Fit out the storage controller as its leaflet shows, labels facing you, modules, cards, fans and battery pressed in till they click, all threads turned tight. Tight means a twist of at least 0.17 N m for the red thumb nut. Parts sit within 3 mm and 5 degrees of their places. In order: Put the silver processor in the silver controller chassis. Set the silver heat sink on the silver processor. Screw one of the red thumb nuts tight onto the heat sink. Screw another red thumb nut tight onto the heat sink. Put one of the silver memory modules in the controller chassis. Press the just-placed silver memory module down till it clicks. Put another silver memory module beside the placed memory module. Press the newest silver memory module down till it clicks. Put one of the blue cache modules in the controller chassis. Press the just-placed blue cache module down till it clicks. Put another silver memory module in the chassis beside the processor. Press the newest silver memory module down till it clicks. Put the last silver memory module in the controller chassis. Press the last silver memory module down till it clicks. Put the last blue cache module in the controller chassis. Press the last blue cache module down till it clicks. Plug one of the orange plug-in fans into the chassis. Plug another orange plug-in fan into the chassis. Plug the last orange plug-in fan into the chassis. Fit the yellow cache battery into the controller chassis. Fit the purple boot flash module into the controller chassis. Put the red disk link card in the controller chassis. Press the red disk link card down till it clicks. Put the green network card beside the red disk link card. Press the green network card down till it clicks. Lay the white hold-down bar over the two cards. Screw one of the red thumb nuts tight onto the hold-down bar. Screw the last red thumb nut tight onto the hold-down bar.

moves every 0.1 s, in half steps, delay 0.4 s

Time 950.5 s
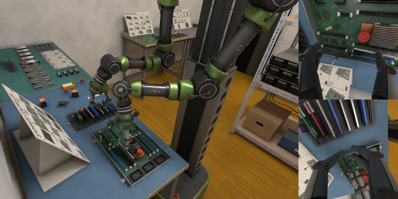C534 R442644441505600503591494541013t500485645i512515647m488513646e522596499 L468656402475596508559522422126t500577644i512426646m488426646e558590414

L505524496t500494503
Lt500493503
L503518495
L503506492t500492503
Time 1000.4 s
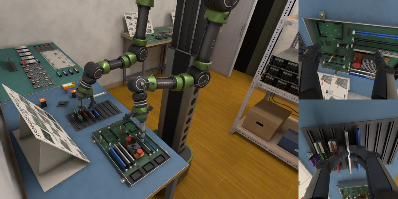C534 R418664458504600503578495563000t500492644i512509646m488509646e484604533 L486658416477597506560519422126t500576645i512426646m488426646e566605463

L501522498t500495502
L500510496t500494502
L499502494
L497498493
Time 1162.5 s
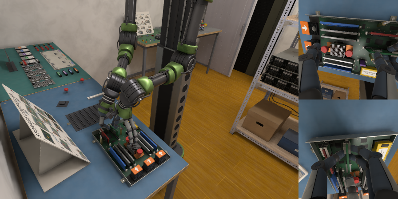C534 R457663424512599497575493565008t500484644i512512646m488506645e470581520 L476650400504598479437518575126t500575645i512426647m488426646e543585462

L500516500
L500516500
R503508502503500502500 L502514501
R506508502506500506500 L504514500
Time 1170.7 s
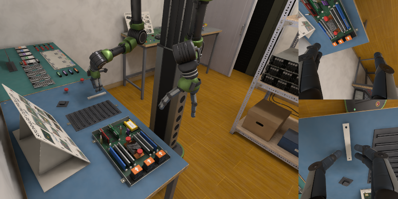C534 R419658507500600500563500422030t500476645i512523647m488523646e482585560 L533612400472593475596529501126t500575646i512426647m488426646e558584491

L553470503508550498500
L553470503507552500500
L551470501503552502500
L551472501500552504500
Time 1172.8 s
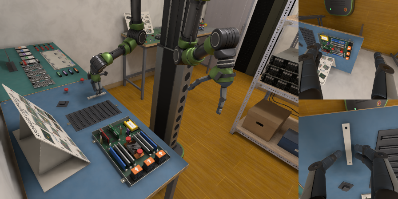C534 R419666507500600500563500422029t500476645i512522647m488523646e480585559 L557598402469595505565525428126t500575646i512426647m488426646e548585485

Rt500505500i500495500m500495500
Rt500505500i500494500m500495500
Rt500501500i500494500m500501500
Rt500504498i500497499m500498499
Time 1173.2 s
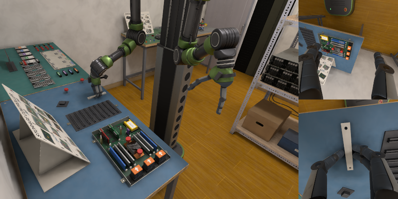C534 R419670507500600500563500422019t500482645i512517647m488517646e480585558 L557598402469595505565525428126t500575646i512426647m488426646e548585485

Rt500507497i500495498m500496498
R501500503t500511496i500494497m500493498
R501486503
R500468500500508500500t500509497
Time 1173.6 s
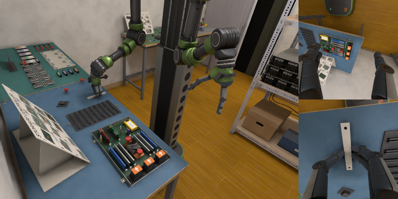C534 R419670507500600500563500422016t500482646i512515648m488515647e480585558 L558598402469595505565525428126t500575646i512426647m488426646e548585484

R498446492498524503500i500493497m500493497
R498434473494544506500
R500432448486560510500
R505438418478574512500
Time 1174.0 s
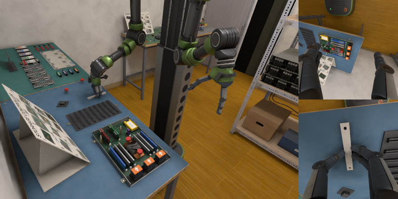C534 R419670507500600500563500422014t500484645i512514647m488515647e480585558 L557598402469595505565525428126t500575646i512426647m488426646e548585484

R513448390469586511500
R526460372462594507500
R539470364456600498500
R549476366455604488500
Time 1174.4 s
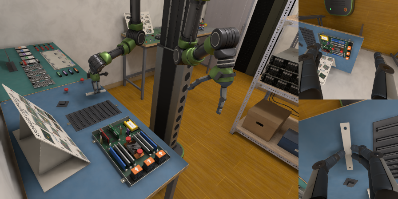C534 R419661503497600497547499412014t500484645i512514646m488514646e479586557 L557598402469595505565525428126t500575646i512426647m488426646e548585484

R561478373459606479500
R569478383468606468500
R573478392481606459500
R571478398495608455500
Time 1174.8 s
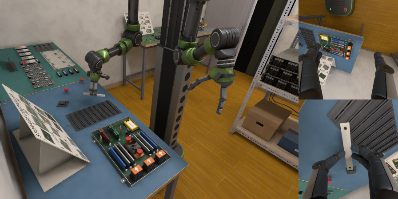C534 R422654484486597482500482402014t500484645i512514646m488514646e473586550 L557598402469595505565525428126t500575646i512426647m488426646e548585484

R568478399510608454500
R565478397519608458500
R563478393525608464500
R560478386525610471500
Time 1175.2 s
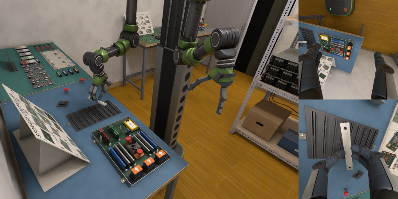C534 R432650464485595472443469424014t500484645i512514646m488514646e470586542 L557598402469595505565525428126t500575646i512426647m488426646e548585484

R558478381523614479500
R557478375517616485500
R558480371508616491500
R553490378500610496500
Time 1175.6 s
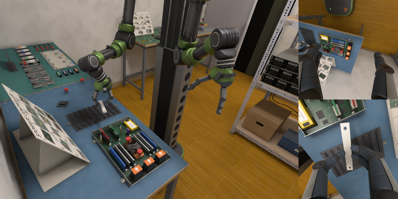C534 R443647447494599487405490470013t500484645i512514646m488514646e464583528 L557598402469595505565525428126t500575646i512426647m488426646e548585484

R548504391497600498500
R536524416496582500500
R522542446496558500500
R510546473497536501500
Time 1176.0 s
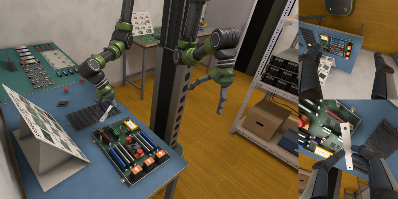C534 R452644428499600501405499531013t500484645i512514646m488514646e462579515 L557598402469595505565525428126t500575646i512426647m488426646e548585484

R502532489
R498516499497508501500
hold
hold
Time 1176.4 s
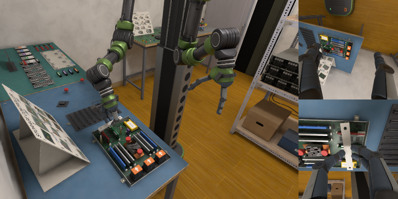C534 R459647413500600502430499572013t500484645i512514646m488514646e464576508 L558598402469595505565525428126t500575646i512426647m488426646e548585484

R501500503
hold
R499500502500502500500
R496502502501502498500
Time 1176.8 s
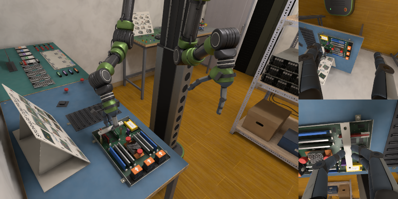C534 R459651411500600501436500577013t500484645i512514646m488514646e465576507 L557598402469595505565525428126t500575646i512426647m488426646e548585484

R496508502
R498514503
R499518502
R501518503
R501512503
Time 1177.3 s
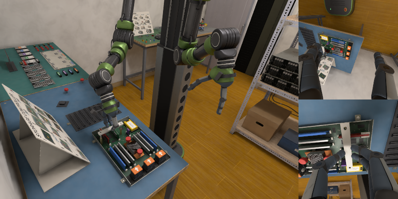C534 R459651411501600501437500578013t500484645i512514646m488514646e465576507 L557598402469595505565525428126t500575646i512426647m488426646e548585484

R501506503
hold
hold
hold
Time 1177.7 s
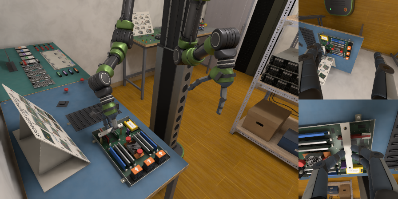C534 R459654411501600501437500578013t500484645i512514646m488514646e464575506 L557598402469595505565525428126t500575646i512426647m488426646e548585484

R499506502
R501514503
R501520503
R501520503t500506498i500495499m500495499
Rt500502499i500498499m500498499
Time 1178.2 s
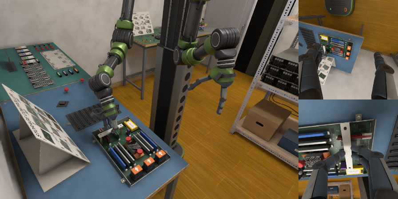C534 R459655411501600501437500578013t500484645i512514646m488514646e464575506 L557598402469595505565525428126t500575646i512426647m488426646e548585484

Rt500499500i500501500m500501500
R499502502t500498500i500502500m500502500
Rt500497500i500503500m500503500
Rt500496500i500504500m500504500
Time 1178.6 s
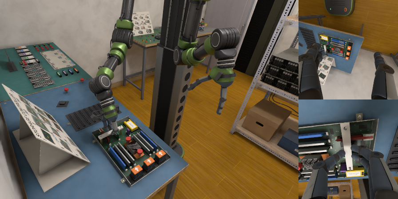C534 R459658411501600501437500578014t500484645i512515647m488515647e464574505 L557598402469595505565525428126t500575646i512426647m488426646e548585484

Rt500495500i500505500m500505500
hold
hold
hold
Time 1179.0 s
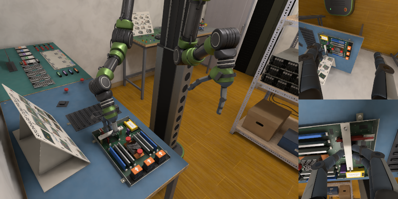C534 R459659411501600501437500578019t500481645i512517647m488517647e464574504 L557598402469595505565525428126t500575646i512426647m488426646e548585484

hold
R500496504
R500492504
R498472506500496500500
R494452510500488500500t500496500i500504500m500504500
R476442530498468499500
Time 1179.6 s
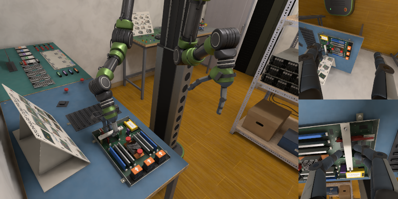C534 R459659411501600501437500578028t500477645i512521647m488522647e464574504 L557598402469595505565525428126t500575646i512426647m488426646e548585484

R454446554498448499500i500504500m500504500
R431464584498426499500
R412478603500412500500
R397490615496402502500
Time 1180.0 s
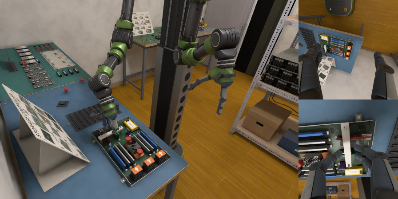C534 R458654412501600501434500575031t500475645i512523647m488523647e464575506 L557598402469595505565525428126t500575646i512426647m488426646e548585484

R389496617491396506500
R385498615485394512500
R384500613480396520500
R385500615479396529500
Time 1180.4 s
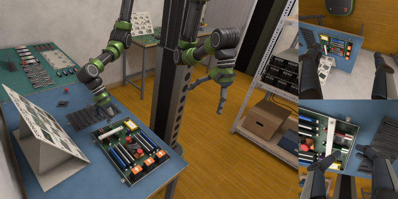C534 R447649424500600500410500544036t500473645i512526647m488526647e460577512 L557598402469595505565525428126t500575646i512426647m488426646e548585484

R385500619481398538500
R389500624488400542500
R393500629496402547500
R397500634510404544500
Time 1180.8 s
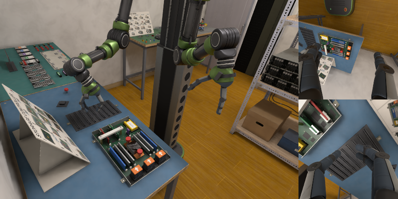C534 R428648442495599489401494488036t500473645i512526647m488526647e456579518 L557598402469595505565525428126t500575646i512426647m488426646e548585484

R401500639523404538500
R403500640538404526500
R404500638545404514500
R402500637548402502500
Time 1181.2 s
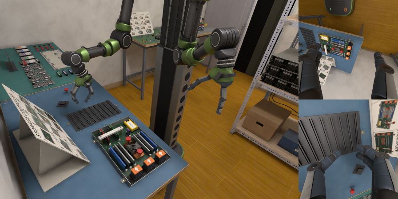C534 R409649460482595474426470440036t500473645i512526647m488526647e458583530 L557598402469595505565525428126t500575646i512426647m488426646e548585484

R400500633548400492500
R397500629542400486500
R398502625535400482500
R407514614526408485500
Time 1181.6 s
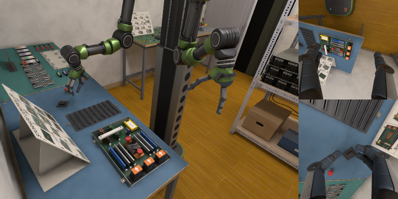C534 R393649482481596481472476407036t500473645i512526647m488526647e460584536 L557598402469595505565525428126t500575646i512426647m488426646e548585484

R419526598516418489500
R444544566509438496500
R468554539506458499500
R487544518502476501500 L502500501
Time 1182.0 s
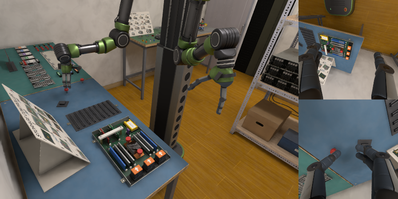C534 R377649502496600495524496403036t500473645i512526647m488526647e455583536 L557598402469595505565525428126t500575646i512426647m488426646e548585484

R496526507
hold
hold
hold
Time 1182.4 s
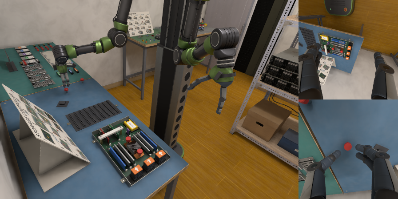C534 R368656512501600500555500416036t500473645i512526647m488526647e452583538 L557598402469595505565525428126t500575646i512426647m488426646e548585484

hold
R500508500
R501516498502498501500
R501528498
R500532500t500504500i500495500m500496500
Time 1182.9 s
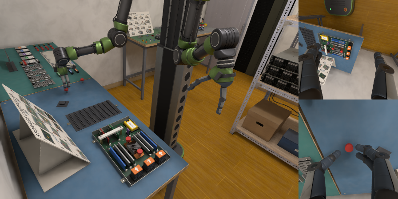C534 R367658512500600500557500418036t500473645i512526647m488526647e452583538 L557598402469595505565525428126t500575646i512426647m488426646e548585484

R500526500t500505500i500494500m500495500
R502516501t500505500m500495500
R502508501t500505500i500494500m500495500
R502504501t500505500i500494500m500495500
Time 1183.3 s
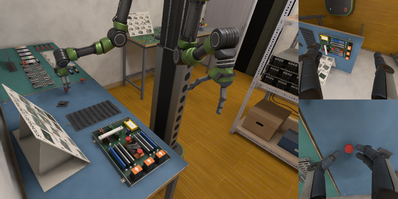C534 R367661512500600500558500418036t500473645i512526647m488526647e451583537 L557598402469595505565525428126t500575646i512426647m488426646e548585484

R502502501t500505500i500494500m500495500
Rt500505500i500494500m500495500
Rt500499500i500499500m500495500
Rt500501500i500497499m500499500
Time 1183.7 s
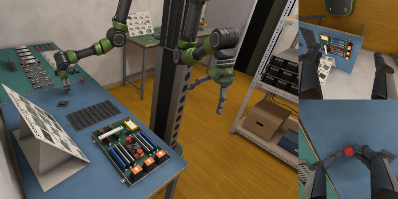C534 R367664512500600501558501419025t500478645i512520647m488521647e450582537 L557598402469595505565525428126t500575646i512426647m488426646e548585484

Rt500505498i500495498m500497499
Rt500510497i500493498m500496498
Rt500508497i500495498
R502496501i500494498
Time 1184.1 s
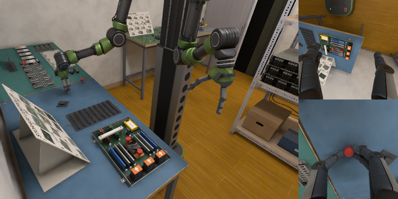C534 R367665512500600500558501419019t500481646i512517648m488517647e450582537 L557598402469595505565525428126t500575646i512426647m488426646e548585484

R503476499500496500500
R508450495500488500500t500506498m500495498
R522428481500476500500
R540420466500464500500
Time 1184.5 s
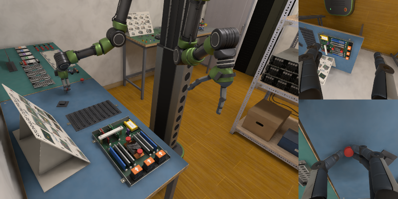C534 R367665512500600500558501419017t500482645i512516647m488516647e450582537 L557598402469595505565525428126t500575646i512426647m488426646e548585484

R562430447500456500500
R577446435500450500500t500507498i500493497
R586464424500450500500i500492497m500494498
R589476419498450499500t500509497i500491497m500493498
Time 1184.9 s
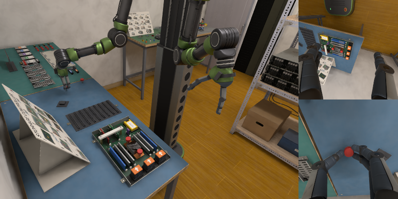C534 R368659511500600500562501422017t500483645i512516647m488516647e453583538 L557598402469595505565525428126t500575646i512426647m488426646e548585484

R590482417498450499500
R590486417498448499500
R592486418500448500500
R592486418500450500500
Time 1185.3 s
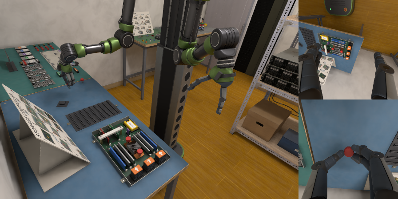C534 R379649502499600501580501440017t500482645i512516647m488516646e463585542 L557598402469595505565525428126t500575646i512426647m488426646e548585484

R594488418498450499500
R593488417498450499500
R593488417499450497500
R592486418499450497500
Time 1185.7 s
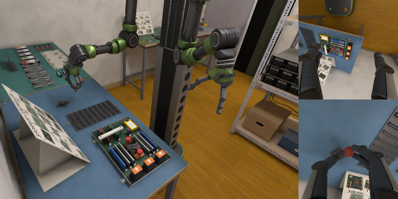C534 R394647488499600501594501465017t500483645i512516647m488516647e469586545 L557598402469595505565525428126t500575646i512426647m488426646e548585484

R592486418498450499500
R592486418498448499500
R592486418498448499500
R592486418498450499500
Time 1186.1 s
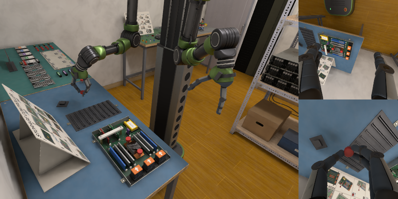C534 R409645475499600501600501493017t500483645i512516647m488516647e472586547 L557598402469595505565525428126t500575646i512426647m488426646e548585484

R592486418498450499500
R593486417498450499500
R592486418501450498500
R592488418501450498500
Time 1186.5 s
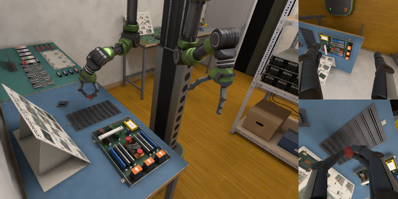C534 R424643461499600501598501521017t500483645i512516647m488516647e472586546 L557598402469595505565525428126t500575646i512426647m488426646e548585484

R592486418500450500500
R592486418498448499500
R592486418498448499500
R592488418498450499500
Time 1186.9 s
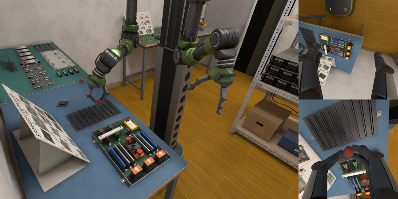C534 R439641448499600500588501548017t500483645i512516647m488516647e471586541 L557598402469595505565525428126t500575646i512426647m488426646e548585484

R591498420498450499500
R586512424499452497500
R564534443499460497500
R541550465498472499500
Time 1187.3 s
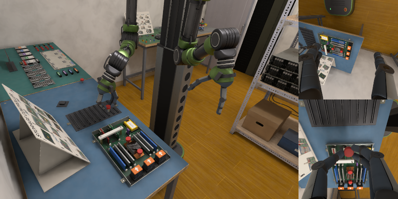C534 R453639434499600501571500571017t500483645i512516647m488516647e472585533 L557598402469595505565525428126t500575646i512426647m488426646e548585484

R520542484498484499500
R507526497498492499500
R502508501
hold
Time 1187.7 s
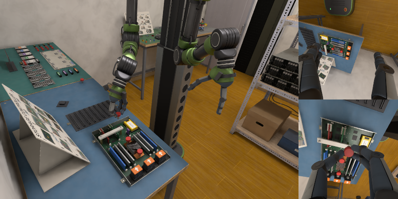C534 R467640422499600501550500587017t500483645i512516647m488516647e474582523 L557598402469595505565525428126t500575646i512426647m488426646e548585484

hold
hold
hold
R498500503
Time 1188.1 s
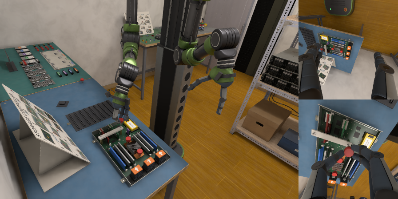C534 R470646420500600500543500590017t500483645i512516647m488516647e474582521 L557598402469595505565525428126t500575646i512426647m488426646e548585484

R498508503
R498514503
R498520503
R499520502
R501516503
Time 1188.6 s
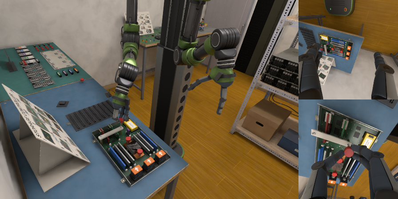C534 R470646420500600500543500590017t500483645i512516647m488516647e474582521 L557598402469595505565525428126t500575646i512426647m488426646e548585484

R501512503
R501508503
R499504502500508500500
R499500502500544500500
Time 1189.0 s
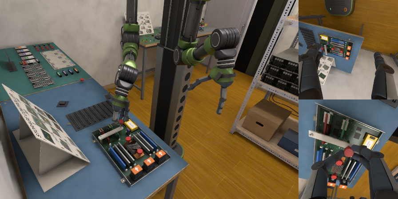C534 R469649420500600500543500590017t500483645i512516647m488516647e474582521 L557598402469595505565525428126t500575646i512426647m488426646e548585484

R501500503500586500500
R500502504500622500500
R500500504499640502500
R500500504499648502500
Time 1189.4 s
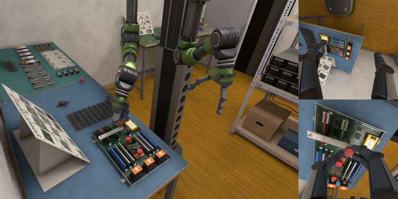C534 R469651420500600500545500589016t500483645i512516647m488516646e474582521 L557598402469595505565525428126t500575646i512426647m488426646e548585484

R500500504501650503500
R500500504501652503500
R501500503501652503500
R500500504502652501500
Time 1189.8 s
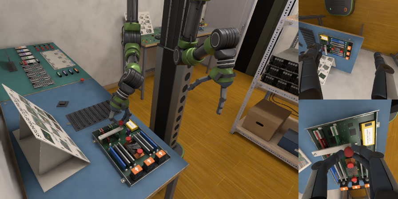C534 R469651420501600500590499544016t500482645i512515647m488516646e476579514 L557598402469595505565525428126t500575646i512426647m488426646e548585484

R501500503502652501500
R502500504503652499500
R502500504503652499500
R502498504503652499500i500494498m500495498
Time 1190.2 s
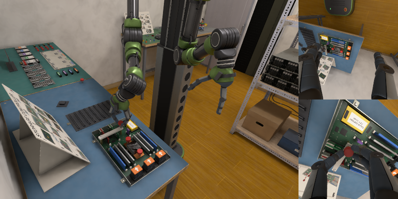C534 R469651420501600499593499463016t500482645i512515647m488515646e478571498 L557598402469595505565525428126t500575646i512426647m488426646e548585484

R502498504503652499500
R502500504501652498500
R502500504501652498500
R502500504499652497500
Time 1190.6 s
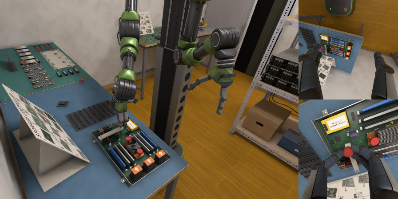C534 R469651420500600499535499406016t500482645i512514646m488515646e475559484 L557598402469595505565525428126t500575646i512426647m488426646e548585484

R502500501499652497500
R502500501498652496500
R502500501498652496500
R502500501498652496500
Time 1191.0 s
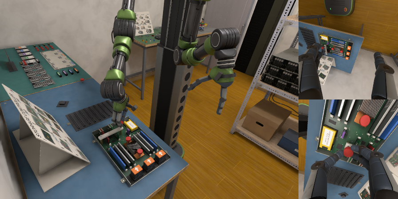C534 R469651420498600500454499411016t500482645i512515647m488515646e469558482 L557598402469595505565525428126t500575646i512426647m488426646e548585484

R502500501498652496500
R502500501497652498500
R500498500497652498500
R500498500497650498500
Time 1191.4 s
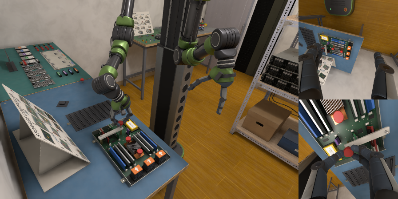C534 R470651420498600500403498475016t500482645i512515647m488515646e465569495 L557598402469595505565525428126t500575646i512426647m488426646e548585484

R500498500496644500500
R500498500496610500500
hold
R500498500496528500500
